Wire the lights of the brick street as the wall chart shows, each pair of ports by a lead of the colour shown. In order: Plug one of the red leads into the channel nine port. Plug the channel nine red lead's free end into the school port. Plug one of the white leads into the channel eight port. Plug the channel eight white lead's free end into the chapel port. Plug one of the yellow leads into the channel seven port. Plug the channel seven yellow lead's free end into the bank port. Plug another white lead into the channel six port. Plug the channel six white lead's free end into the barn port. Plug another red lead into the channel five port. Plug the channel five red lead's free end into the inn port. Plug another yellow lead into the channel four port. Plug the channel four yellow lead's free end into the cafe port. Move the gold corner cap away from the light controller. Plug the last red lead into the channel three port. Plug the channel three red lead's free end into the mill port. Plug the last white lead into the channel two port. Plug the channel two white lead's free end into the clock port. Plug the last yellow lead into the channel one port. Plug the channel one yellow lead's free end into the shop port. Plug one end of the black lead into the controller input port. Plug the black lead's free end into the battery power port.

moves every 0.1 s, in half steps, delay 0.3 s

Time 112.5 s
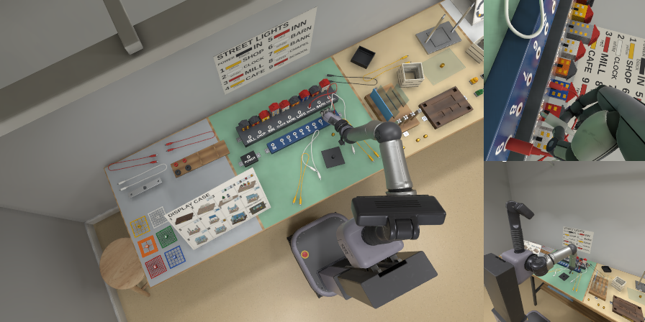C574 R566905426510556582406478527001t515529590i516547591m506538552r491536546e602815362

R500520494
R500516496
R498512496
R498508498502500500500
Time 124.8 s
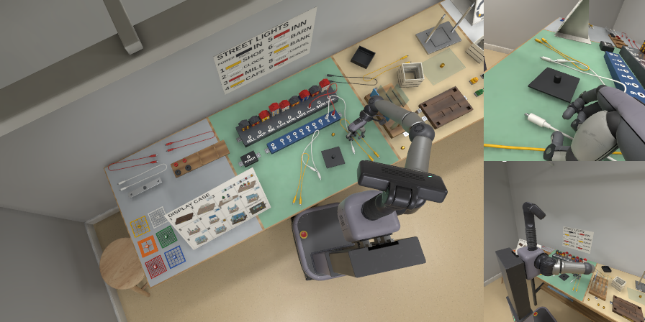C574 R596914390511581442402500481011t514523590i514556591m505536562r491533555e642838368

hold
hold
hold
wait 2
R498498498498500500500
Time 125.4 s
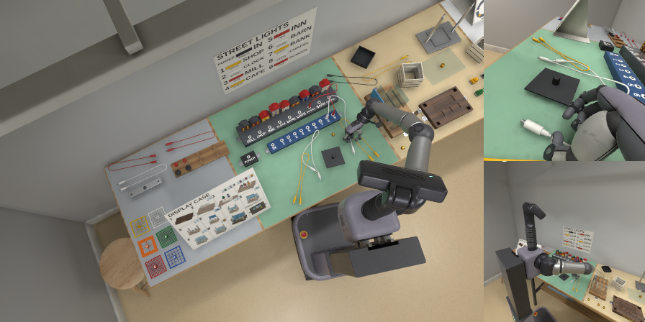C574 R594916388511581442402500482011t514523590i514556591m505536562r491533555e641839368

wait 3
R500506490
R503512482
R505522468502500498500
R506530460
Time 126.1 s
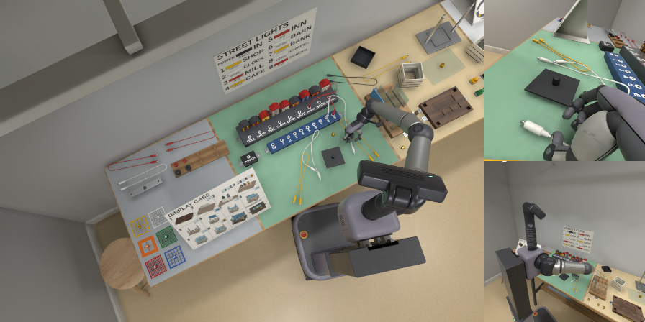C574 R593915388510581442402500482011t514523590i514556591m505536562r491533555e641839368

R504534462
R503534470
R501528482
R501520488500498500500
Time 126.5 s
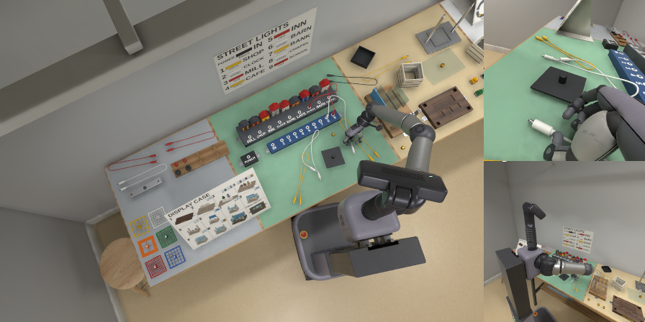C574 R594919384511581442402500482011t514523590i514556591m505536562r491533555e643839368

hold
hold
Rt500500501
Rt500504501i500496501
